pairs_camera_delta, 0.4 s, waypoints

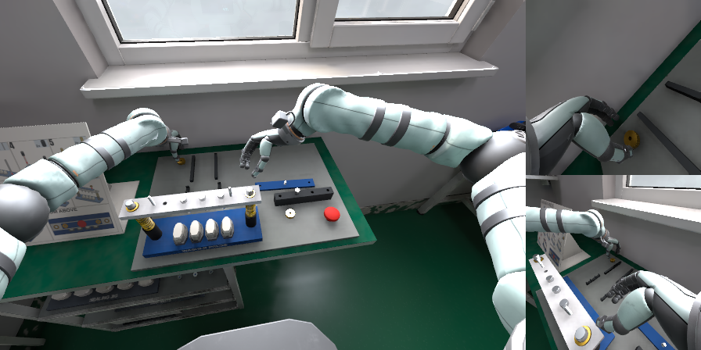R -29 -15 476, -43 87 24, -53 -46 72, 32, tips 13 17 105, 19 62 106, 5 61 106. L -289 -76 703, -2 65 76, 13 75 -64, 44, tips 13 -11 105, 20 -67 105, 5 -67 105. Base. Head -9 41. Camera 550, 2 -65 -76

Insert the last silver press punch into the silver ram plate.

R: position x=+99 y=+10 z=+57 rotation rx=+19.5 ry=+27.1 rz=-2.9 grip=-1 thumb thumb_x=-1 thumb_y=+0 thumb_z=+0 index index_x=+0 index_y=+0 index_z=+0 middle middle_x=+0 middle_y=+0 middle_z=-1 | L: position x=-1 y=+0 z=+1 rotation rx=-0.6 ry=-0.5 rz=+0.3 grip=+1 thumb thumb_x=+0 thumb_y=+1 thumb_z=+0 index index_x=+0 index_y=+0 index_z=+0 middle middle_x=+0 middle_y=-1 middle_z=+0 | base forward=+0 left=+0 turn_left=+0.0
